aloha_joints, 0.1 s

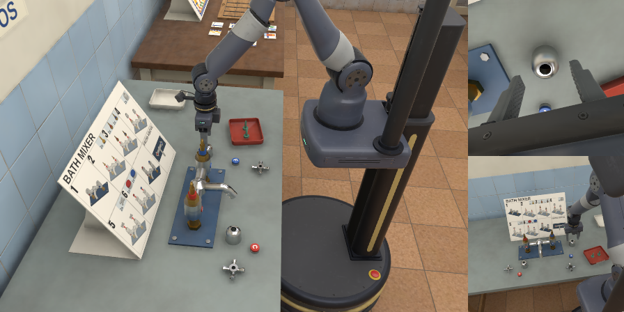R joints -10 45 93 0 41 16, 492 72 887, 0 0 -100, -11 -99 0, 60. Torso joints 549. Base. Camera 430 1111 1732, -2 -75 -66, -100 1 2
[-0.167, 0.787, 1.630, -0.007, 0.723, 0.278, 0.54, 0.549, 0.000, 0.000, 0.000]

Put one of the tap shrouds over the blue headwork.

[-0.168, 0.836, 1.630, -0.007, 0.674, 0.280, 0.54, 0.549, 0.000, 0.000, 0.000]
